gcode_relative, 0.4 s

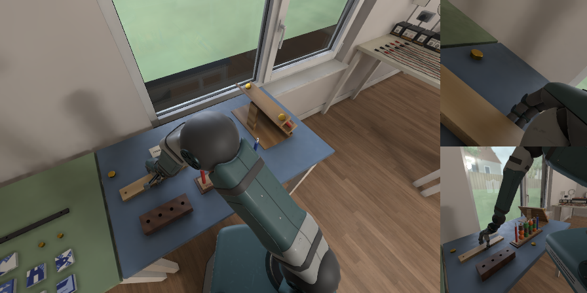R 337 518 798, -10 16 -98, 68 73 5, 51, tips 17 10 124, 23 77 126, 6 76 124. Base. Camera 12 183 1530, 58 8 -81, 13 -99 0

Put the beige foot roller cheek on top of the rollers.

G91 G1 X-6.1 Y1.2 Z0.7 A-5.9 B-6.9 C12.3 S37.0
M100 (thumb) -1.1 -0.1 0.0
